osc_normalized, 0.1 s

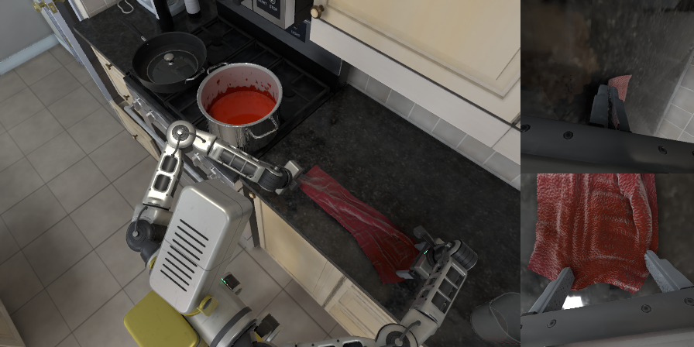R 565 -347 936, -1 31 -95, 100 5 0, 99. L 547 91 960, 66 -3 -75, 75 -11 66, 2. Camera 68 -254 1996, 33 38 -86, 70 -71 -5

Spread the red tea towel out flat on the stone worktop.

[-0.014, -0.021, 0.000, -0.006, 0.009, 0.022, -0.80, -0.048, -0.010, -0.024, -0.008, -0.025, 0.026, 1.00]
